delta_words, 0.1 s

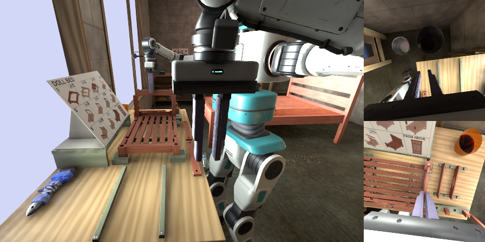R -181 194 1013, 0 100 0, -7 0 100, 7. L 50 172 279, 0 100 0, -100 0 -9, 24. Base. Camera 425, 0 36 93, 100 -1 0

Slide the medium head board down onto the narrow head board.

R down 27 tipaway 0 close 7 L right 0 B500500500
